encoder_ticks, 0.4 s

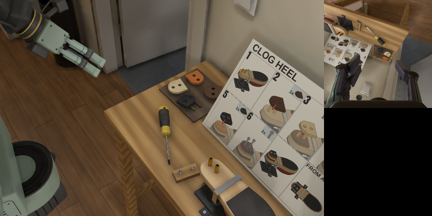R joints -117 92 26 123 -127 -101 132, 432 209 1107, 60 -10 -79, -30 89 -34, 81. Torso joints 556. Base. Camera 319 -461 1691, 28 60 -75, 91 -42 0
721,3094,2343,3447,607,894,3548,81,556,0,0,2048

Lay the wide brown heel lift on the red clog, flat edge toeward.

719,3245,2477,3421,634,971,3192,71,556,0,0,2048
